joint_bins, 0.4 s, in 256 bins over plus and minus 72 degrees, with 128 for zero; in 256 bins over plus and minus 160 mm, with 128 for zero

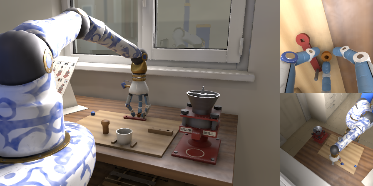R joints -26 71 -49 66 52 64 21, 653 29 29, 0 0 -100, 72 -69 0, 31, tips 0 -24 147, 20 12 147, -20 12 147. Torso joints 531. Camera -244 -387 352, 89 41 -23, 42 -91 0

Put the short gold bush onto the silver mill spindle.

128 128 128 128 128 128 128 28 128 133 127 125 126 127 131 126 127 128
